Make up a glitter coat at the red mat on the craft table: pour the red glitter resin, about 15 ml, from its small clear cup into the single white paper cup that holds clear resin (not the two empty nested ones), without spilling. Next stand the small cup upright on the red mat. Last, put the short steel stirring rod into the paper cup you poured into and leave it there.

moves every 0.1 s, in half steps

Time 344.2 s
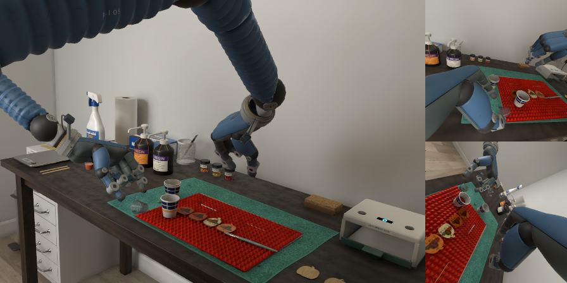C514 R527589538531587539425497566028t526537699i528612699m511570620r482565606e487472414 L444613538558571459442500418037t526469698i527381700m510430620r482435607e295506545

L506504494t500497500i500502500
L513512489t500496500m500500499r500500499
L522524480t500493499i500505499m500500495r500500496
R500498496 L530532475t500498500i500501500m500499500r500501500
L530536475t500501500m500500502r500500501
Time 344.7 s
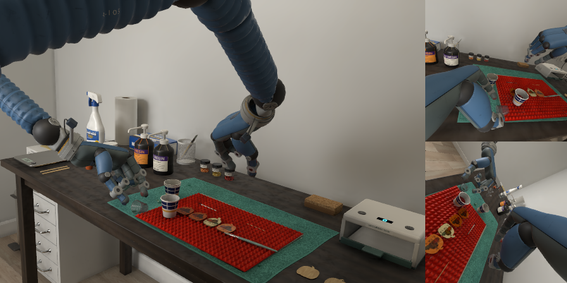C514 R527589538531587539425497566028t526537699i528612699m511570620r482565606e487472414 L446616537557571459442500419030t527464697i527385699m511430617r482435604e299508546

L529532477501500498500i500499501r500500502
L522524480
L515516485
hold
L503502495
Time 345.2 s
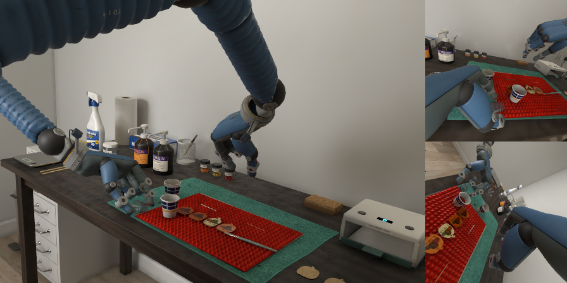C514 R527589538531587539425497566028t526537699i528612699m511570620r482565606e487472414 L451622533558570459442500419033t526466698i527383700m511430620r482435606e303514546

hold
Lt500496500i500506499
Lt500488501i501513500
Lt500489500i501513500
Lt500489500i501512500
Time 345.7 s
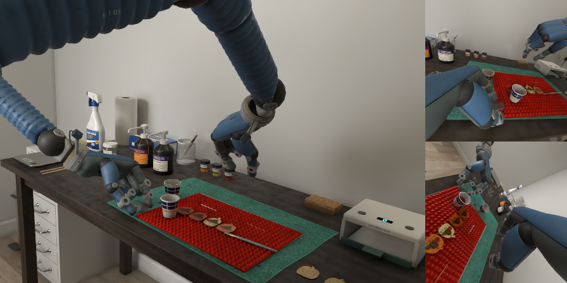C514 R527589538531587539425497566028t526537699i528612699m511570620r482565606e487472414 L451622533558570459442500419018t527456698i528394700m511430620r482435606e303514546

Lt500498499i500503499
Lt500496499i500504499m500500497r500500497
Lt500495498i500505498m500501495r500500495
Lm500501495r500500495
Lt501494499i501505499m500500495r500500495
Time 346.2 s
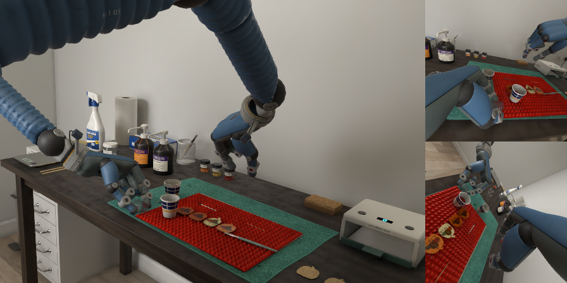C514 R527589538531587539425497566028t526537699i528612699m511570620r482565606e487472414 L451622533558570459442500419013t527453697i528398699m511431615r482435602e303514546

Lm500500495r500500495
Lt500495499m500500495r500499495
Lm500500495r500499496
Li500506499m500500495r500499496
L500494496502500501500m500500495r500499496
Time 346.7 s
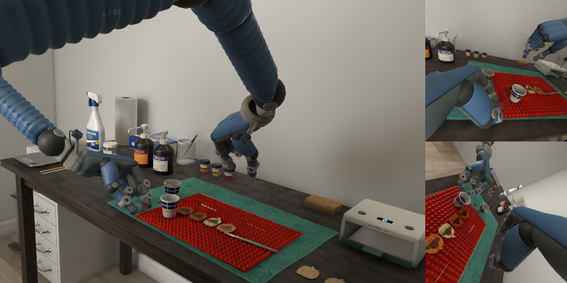C514 R527589538531587539425497566028t526537699i528612699m511570620r482565606e487472414 L451622533558570459442500419013t527453697i529398700m511430607r482434594e303514546

L501486494507502504500m500500495r500499497
L502472492514506508500m500499496r500498498
L505454491524510514500
L504440489532514520500m500498499r500498499
L507432483539516524500
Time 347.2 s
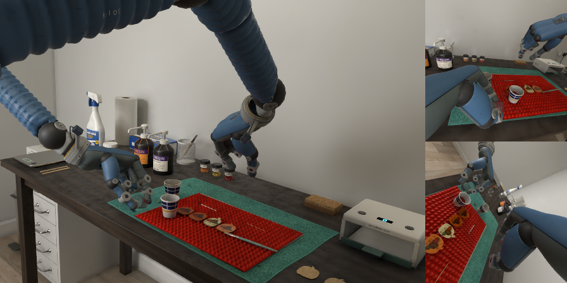C514 R527589538531587539425497566028t526537699i528612699m511570620r482565606e487472414 L451617532553577464439506421014t526453697i528398700m511429602r482432591e309503546

L509434480543516526500
L516446472544518527500e630350449
L522456464543518529500e642362435
L528462458543518529500e653370419
L532466456543518529500e660378402
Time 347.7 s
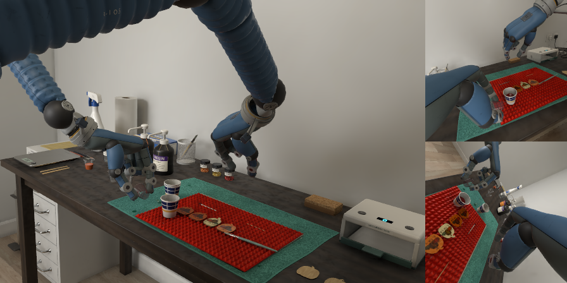C514 R527589538531587539425497566028t526537699i528612699m511570620r482565606e487472414 L454608528536592484429516432014t526453697i528398700m511428601r482431590e330475537

L531466453544518527500e659386387
L531468453544516527500e656398377
L531472453544516527500e650412366
L533476454544516527500
L536486456544516527500
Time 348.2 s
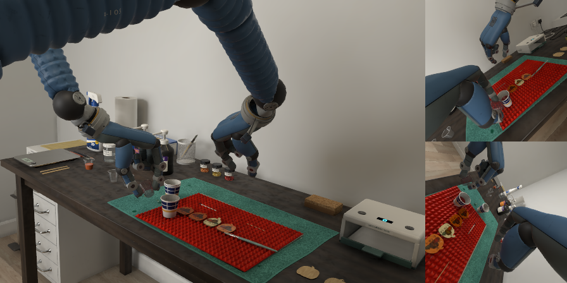C514 R527589538531587539425497566028t526537699i528612699m511570620r482565606e487472414 L459603521520598509419521446014t526453697i528398700m511428601r482431590e358454514

L542492454545518525500
L545498456545518525500
L546500455545518525500e624500347
L546502455545516525500e607516367
L544502454545516525500e588530391
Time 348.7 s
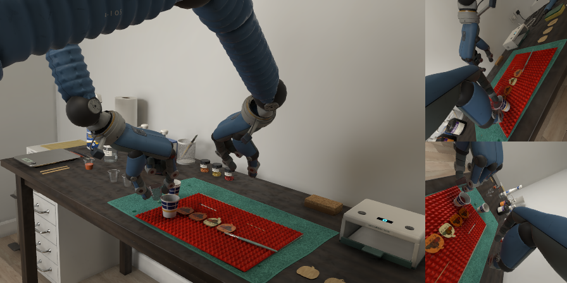C514 R527589538531587539425497566028t526537699i528612699m511570620r482565606e487472414 L466602515507594533410520461014t526453697i528398700m511428601r482431590e382448484

L543504455545516523500e578538406
L542506457543518522500e569546422
L542510462543518522500e564558444
L545516465543518522500e555574476
L546524471544518524500e550594509
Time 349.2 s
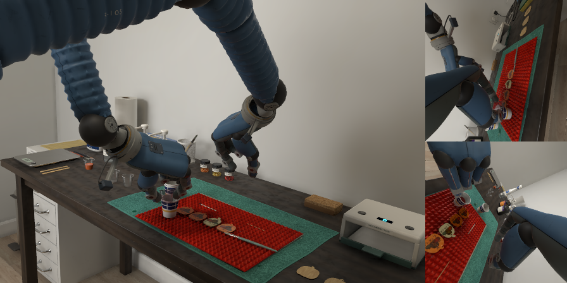C514 R527589538531587539425497566028t526537699i528612699m511570620r482565606e487472414 L476603508497578562403514478014t526453697i528398700m511428601r482431590e395455468

L547532478544516524500e543612533
L547536481542518523500e540622543
L543538485539516520500e535626545
L531540490531514515500e527614538
L520542493520510509500e517596535
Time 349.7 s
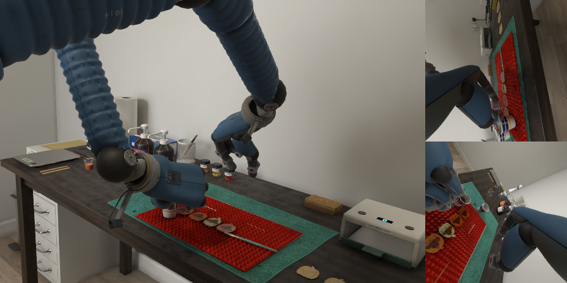C514 R527589538531587539425497566028t526537699i528612699m511570620r482565606e487472414 L485610505492557582401501490014t526453697i528398700m511428601r482431590e403476473

L509536496e509576533
L503528499e502558533
L500516500e499538527
hold
hold
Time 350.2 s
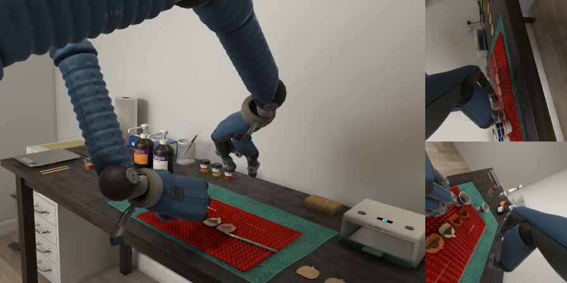C514 R527589538531587539425497566028t526537699i528612699m511570620r482565606e487472414 L487615505493553585400500492014t526453697i528398700m511428601r482431590e404486477

hold
hold
hold
hold
L494496503
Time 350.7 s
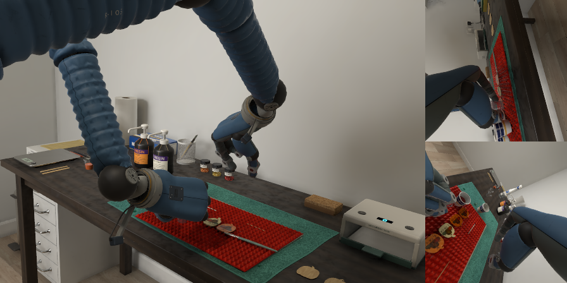C514 R527589538531587539425497566028t526537699i528612699m511570620r482565606e487472414 L487615505494553585400500493014t526453697i528398700m511428601r482431590e404486477

hold
hold
hold
hold
hold
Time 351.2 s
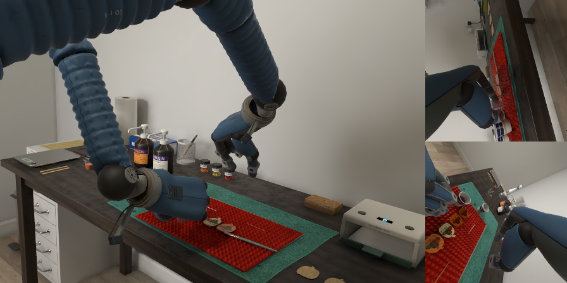C514 R527589538531587539425497566028t526537699i528612699m511570620r482565606e487472414 L486615506494553585400500493014t526453697i528398700m511428601r482431590e404486478

hold
hold
hold
hold
L496504500501500494500e498526515
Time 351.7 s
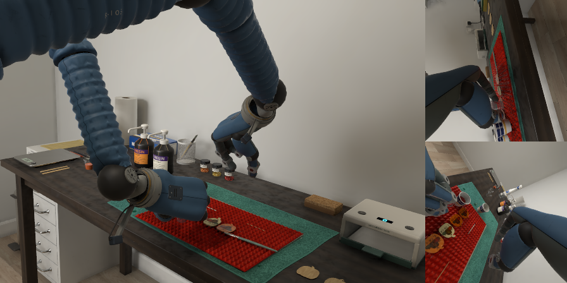C514 R527589538531587539425497566028t526537699i528612699m511570620r482565606e487472414 L486615506494553585400500493014t526453697i528398700m511428601r482431590e404486478

L494512499501500487500e497542526
L494520499e495550534
L496518500500500491500e496552532
L497514501e495546529
L497508501e493540528
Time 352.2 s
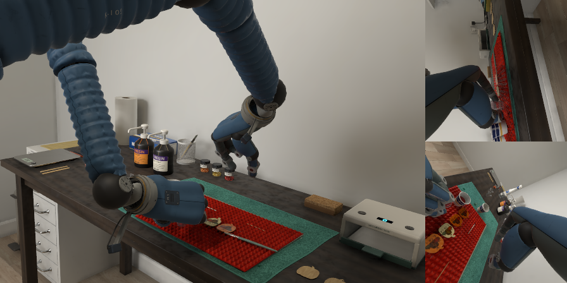C514 R527589538531587539425497566028t526537699i528612699m511570620r482565606e487472414 L486619506497553585400506493014t526453697i528398700m511428601r482431590e403492483

hold
Lt501496500i501504499
Lt500499500i500502500
Lt500501500i500499500
Lt500502500i500498500
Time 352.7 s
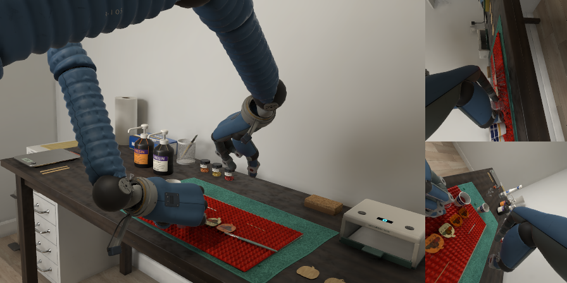C514 R527589538531587539425497566028t526537699i528612699m511570620r482565606e487472414 L486619505497553585400506493016t526454698i528397700m511428601r482431590e402495485

Lt500503500i500497500
Lt500504500i499496500
Lt500512500i498488500m500503506r500503507
Lt500512500i498487499m500501505r500502508
Lm500501511r500502509
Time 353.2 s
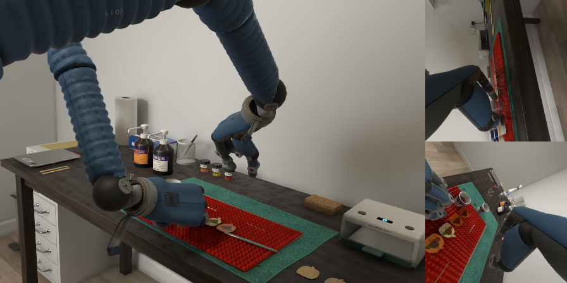C514 R527589538531587539425497566028t526537699i528612699m511570620r482565606e487472414 L486619506497553585400506493032t526466698i527385700m511430606r482433596e402495485

Lm500500510r500501508
Li500499500m500500510r500502507
Lm500501505r500501505
Lm499500503
Lm499499502
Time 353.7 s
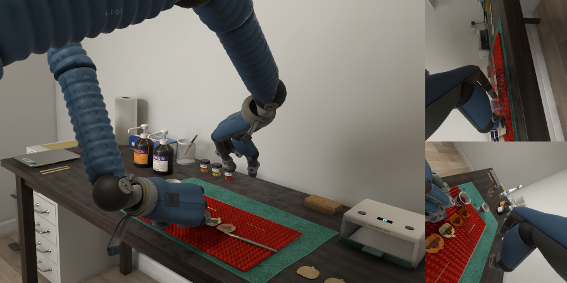C514 R527589538531587539425497566028t526537699i528612699m511570620r482565606e487472414 L486619506497553585400506493037t526469698i527381699m511431618r482435606e402495485

hold
hold
Lm500500501
hold
hold
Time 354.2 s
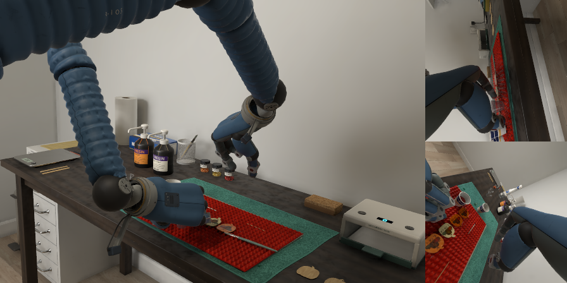C514 R527589538531587539425497566028t526537699i528612699m511570620r482565606e487472414 L486619506497553585400506493038t526469698i527381700m510430619r482435606e402495485

hold
hold
hold
hold
hold
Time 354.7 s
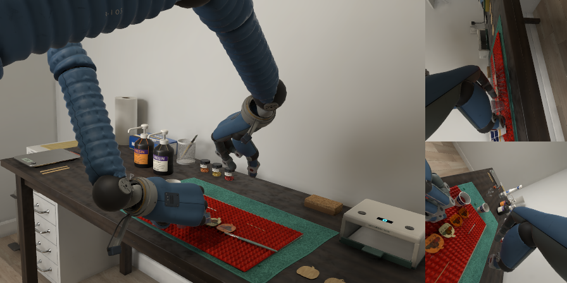C514 R527589538531587539425497566028t526537699i528612699m511570620r482565606e487472414 L486619506497553585400506493037t526469698i527381700m510430620r482435606e402495485

hold
hold
hold
hold
hold
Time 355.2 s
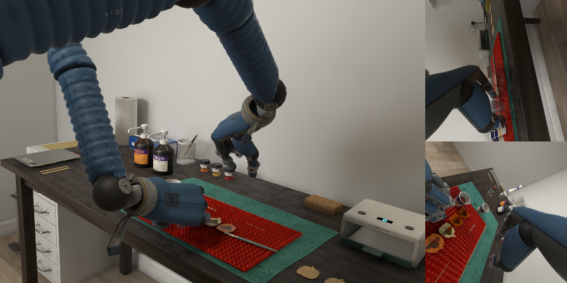C514 R527589538531587539425497566028t526537699i528612699m511570620r482565606e487472414 L486619506497553585400506493037t526469698i527381700m510430620r482435606e402495485

hold
hold
hold
hold
hold
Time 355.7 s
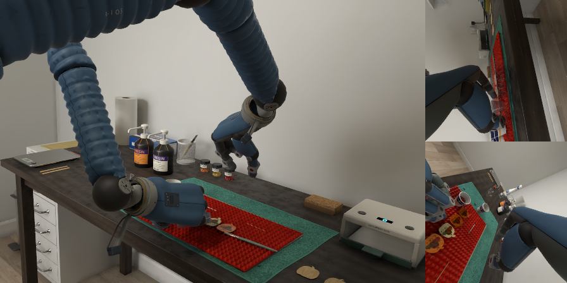C514 R527589538531587539425497566028t526537699i528612699m511570620r482565606e487472414 L486619506497553585400506493037t526469698i527381700m510430620r482435606e402495485

hold
hold
hold
hold
hold
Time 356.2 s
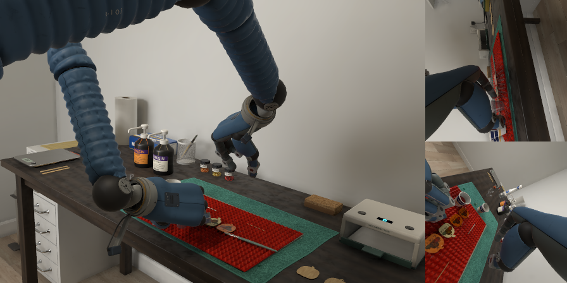C514 R527589538531587539425497566028t526537699i528612699m511570620r482565606e487472414 L486619506497553585400506493037t526469698i527381700m510430620r482435606e402495485

hold
hold
hold
hold
hold
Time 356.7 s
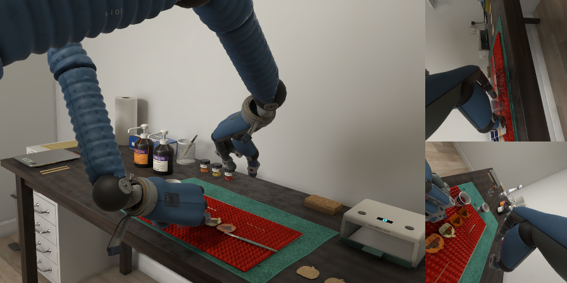C514 R527589538531587539425497566028t526537699i528612699m511570620r482565606e487472414 L486619506497553585400506493037t526469698i527381700m510430620r482435606e402495485

hold
hold
hold
hold
hold
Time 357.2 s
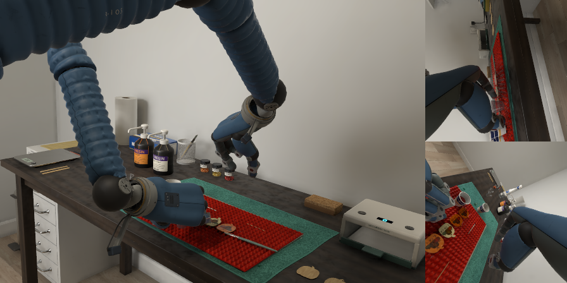C514 R527589538531587539425497566028t526537699i528612699m511570620r482565606e487472414 L486619506497553585400506493037t526469698i527381700m510430620r482435606e402495485

hold
hold
hold
hold
hold
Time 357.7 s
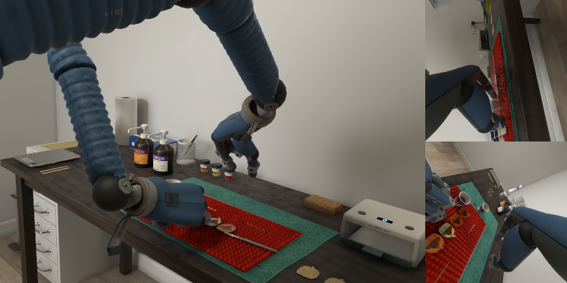C514 R527589538531587539425497566028t526537699i528612699m511570620r482565606e487472414 L486619506497553585400506493037t526469698i527381700m510430620r482435606e402495485

hold
hold
hold
hold
hold
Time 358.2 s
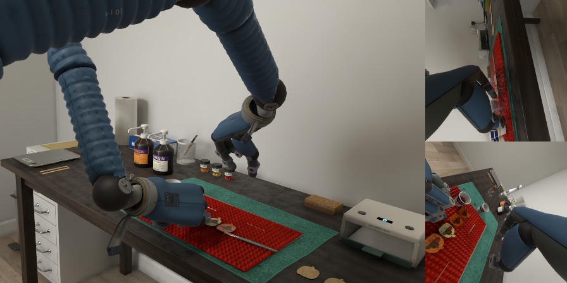C514 R527589538531587539425497566028t526537699i528612699m511570620r482565606e487472414 L486619506497553585400506493037t526469698i527381700m510430620r482435606e402495485

L498488492e495506509
L498478483e490506517
L499460469e486514529
L499448461e483504530
L496440461497498498500e484490525
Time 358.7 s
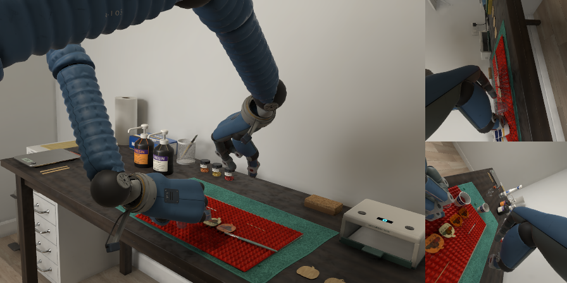C514 R527589538531587539425497566028t526537699i528612699m511570620r482565606e487472414 L486615502498553585400506493037t526469698i527381700m510430620r482435606e400495488

L493440468491498495500
L487444486481496489500
L480448503469494485500
L476450519461492480500
L474452527454492479500
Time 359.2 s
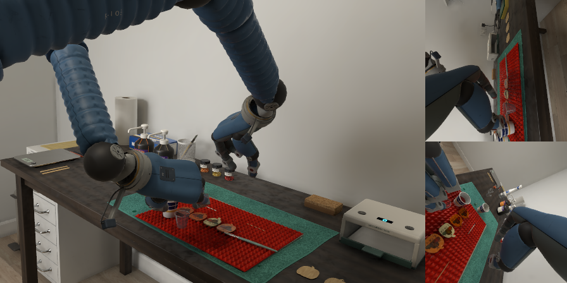C514 R527589538531587539425497566028t526537699i528612699m511570620r482565606e487472414 L484605498500565576401512490037t526469698i527381700m510430620r482435606e393487497

L472454530454492479500e405478605
L472454530454492479500e398486604
L473456528454492479500e393492601
L472456530455492477500e390498594
L469458531454492476500e385506591
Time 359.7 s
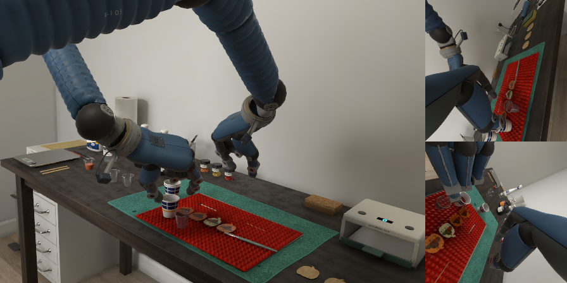C514 R527589538531587539425497566028t526537699i528612699m511570620r482565606e487472414 L480598502508585553404522480037t526469698i527381700m510430620r482435606e373482517

L467462534454492476500t500494500i500503500e376516591
L465468542453492478500t500486500i501511500e372526586
L462478547453492478500t500486500
L458484554453492478500t500488500i501511500
L457486556454492476500t500491500i501511500
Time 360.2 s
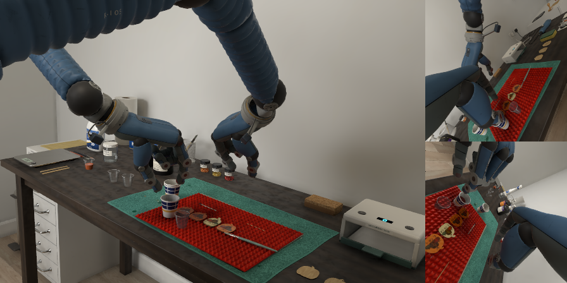C514 R527589538531587539425497566028t526537699i528612699m511570620r482565606e487472414 L474593509520595525410527467017t526454698i528391700m510430620r482435606e348485534

L457488556454492476500t500497500i501511500
L457488556454492476500t500497500i500504500e367562549
L458490554453492478500t500501500e372568541
L458492554455492477500t500496499i500502499m500500498r500500498e377564532
L458492554454492476500t500499500i500502500m501500500r500500501e382566523
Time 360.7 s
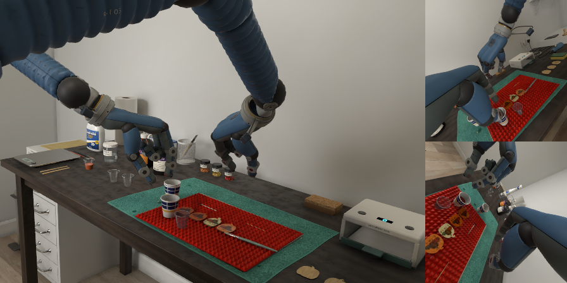C514 R527589538531587539425497566028t526537699i528612699m511570620r482565606e487472414 L467591518533594495416528454008t526449698i529400700m510430620r482435606e320495544

L458492554454492476500t500498500m500500499r500501500e393564516
R495500497 L458492554454492476500t500496499i500503499m500500496r500500497
R489504499 L458492554455492477500t500501500i500499500m500500501r500500501
R478514502e499528513 L459494553455492477500t500499500i500502500m500500501r500499500
R467522502e498528515 L460498551455492477500t500496499i500504499m500500496r500499496
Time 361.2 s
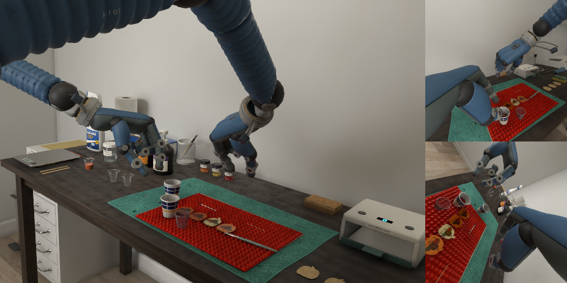C514 R525590538531587539425497566028t526537699i528612699m511570620r482565606e487472414 L460589528548582469422524442005t526447697i529402699m511430619r482435606e299506546

R453532506e497530517 L460496551455492477500m500501495r500500495
R442540509e494532522 L460496551454492476500t500503501i500498501m500500502r500501503
R432548510e494536524 L461496549455492477500i499495502m500500504
R428552510 L461496549455490477500r500500504
R428552510 L462498547455490477500m500500502
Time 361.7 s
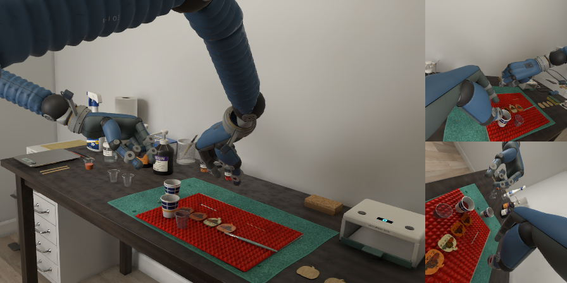C514 R514599541531587538426497567028t526537699i528612699m511570620r482565606e486474416 L453588537561561449428515432006t526448698i529402700m511430618r482436607e286516544

R431550509 L463498546455490477500
R441542508 L463498546455492477500
R449534506 L464498544455492477500
R464524503 L470500538462494481500
R476514502 L475498528471494486500
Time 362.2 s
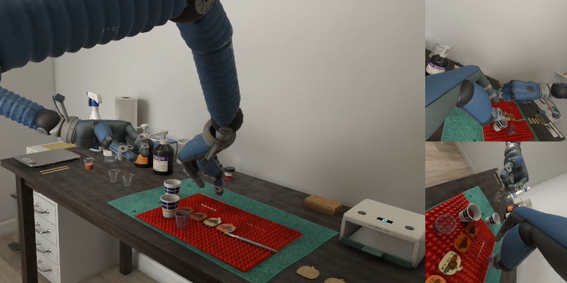C514 R503608543532587539426498567028t526537699i528612699m511570620r482565606e486478418 L446586546571533438433504426006t526448698i529402700m511430620r482436606e279525542

R487506499 L487496515483496493500
hold
hold
hold
hold
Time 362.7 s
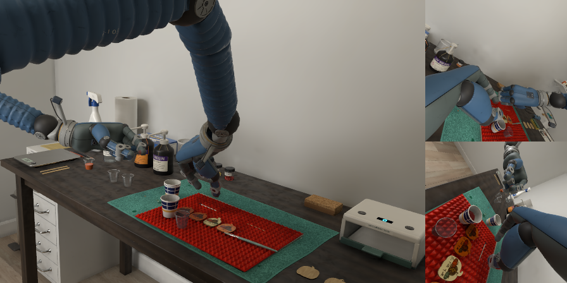C514 R501609544531587539425497566028t526537699i528612699m511570620r482565606e486479419 L444586549573526437434500425006t526448698i529402700m511430620r482436606e278526542

hold
L501498494
L505498491
hold
hold
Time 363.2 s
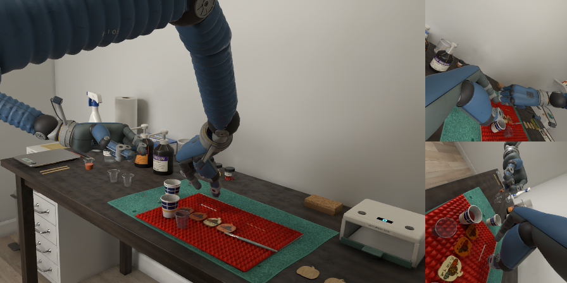C514 R501609544531587539425497566028t526537699i528612699m511570620r482565606e486479419 L444586548573526437434500425006t526448698i529402700m511430620r482436606e278527542

hold
hold
hold
hold
hold
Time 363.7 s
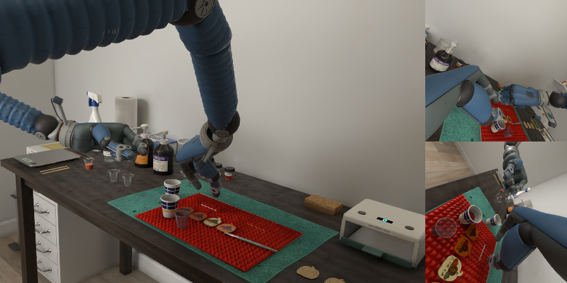C514 R501609544531587539425497566028t526537699i528612699m511570620r482565606e486479419 L445586548573526437434500425006t526448698i529402700m511430620r482436606e278527542

hold
R503512499
R504528500
R507546504e503566520
R509554505503500499500e505574519
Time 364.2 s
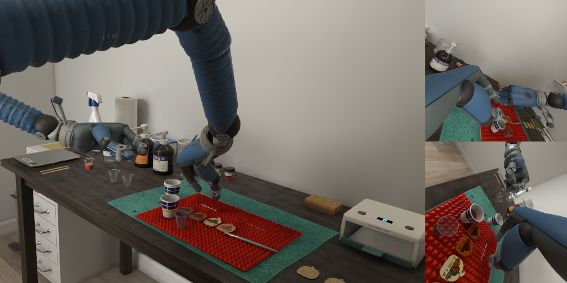C514 R501611544531587539425497566028t526537699i528612699m511570620r482565606e486482420 L445586548573526437434500424006t526448698i529402700m511430620r482436606e278527542

R507548504e506568515
R504538500e501556514
R499526497e499542511
R500516496e496534511
R500510496e495528509
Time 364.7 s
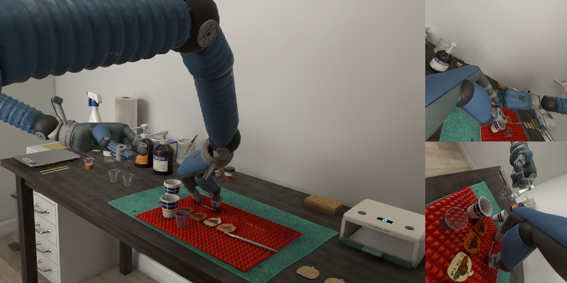C514 R502621545531586540425497566028t526537699i528612699m511570620r482565606e488490421 L445586548573526437434500424006t526448698i529402700m511430620r482436606e278527542

hold
Rt501500499
hold
Rt502500499
hold
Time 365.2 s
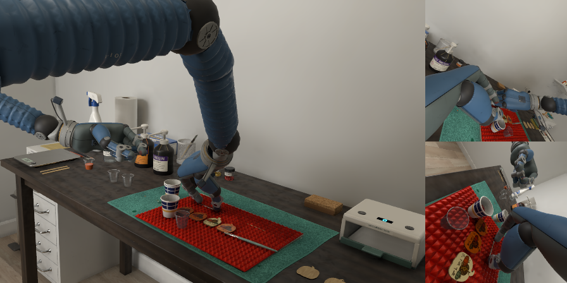C514 R503621545532586539425497566028t525537697i528612699m511570620r482565606e488491420 L445586548573526437434500425006t526448698i529402700m511430620r482436606e279527542

Rt502503500i500498500
Rt501500501i499500501
Rt502502500i500498500m500500499r500500499
Rt502508499i501492499m500500495r500500496
Rt502513498i502487497m500499495r500500495
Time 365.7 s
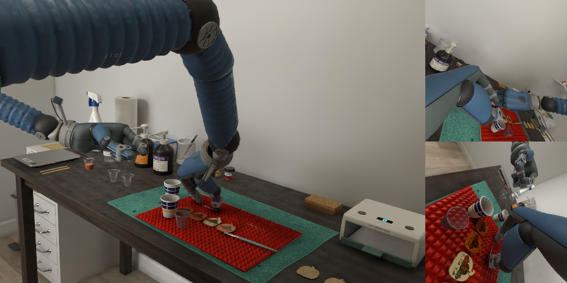C514 R503621545532586539425497567025t525538697i528609700m511570618r482565605e488491420 L445586548573526437434500425006t526448698i529402700m511430620r482436606e279527542

Rt502513498i501489498m500499495r500500495
Rt502513498i501492498m500500495r500500495
Rm500500495r500501495
Rm500500495r500501496
Rm500500495r500501496
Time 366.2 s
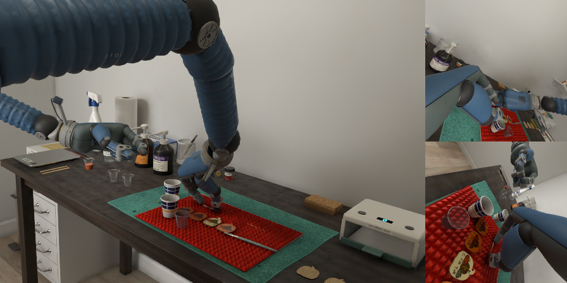C514 R503621545532586539426497567022t525540698i528606699m511569609r482566596e488490420 L445586548573526437434500425006t526448698i529402700m511430620r482436606e279527542

Rm500500495r500501496
Rm500501496r500501496
hold
Rm500502497r500502498
R497498498
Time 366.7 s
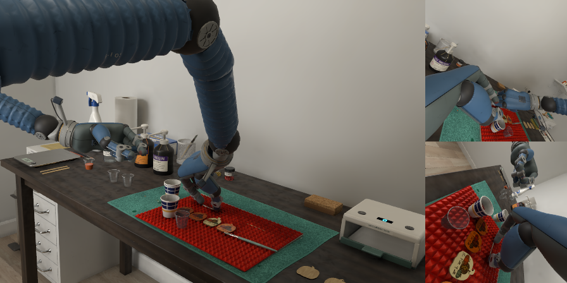C514 R503621545532586539426497567023t525539698i528606699m511570603r482567591e488490420 L445586548573526437434500425006t526448698i529402700m511430620r482436606e279527542

R497494498
R497488498
R497484498
R497476496
R500468496
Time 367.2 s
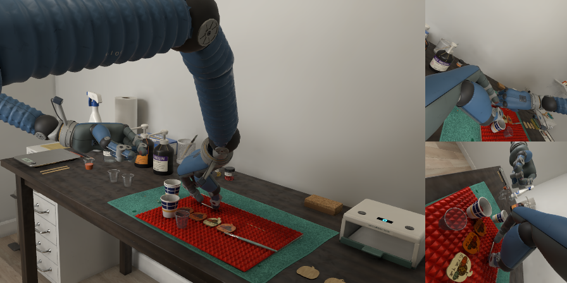C514 R502620545531586540425497566023t526541698i528607699m511572601r482569590e488489420 L445586548573526437434500424006t526448698i529402700m511430620r482436606e278527542

R501464494
R500466496
R500478496
L499498497
hold
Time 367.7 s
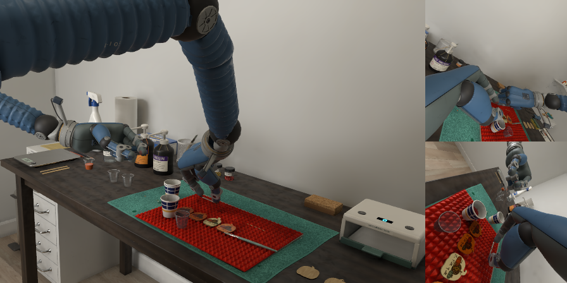C514 R502614545531586540425496566023t526541698i528607699m511572601r482569590e487485420 L445586548573526437434500425006t526448698i529402700m511430620r482436606e279527542

hold
hold
hold
hold
hold
